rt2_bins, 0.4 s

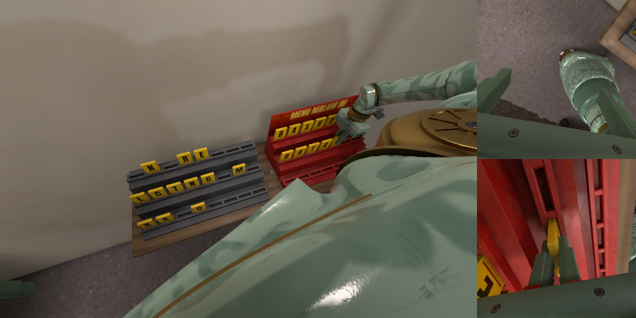R 211 -650 909, 3 9 -100, -94 33 0, 8. L 312 328 1070, 0 0 -100, 0 -100 0, 110. Base. Head -38 56. Camera 93 -44 1458, 44 -34 -83, -61 -79 0

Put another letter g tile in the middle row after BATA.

0 128 128 126 128 128 128 255 128 128 128 128 128 128 0 128 128 128 128 128
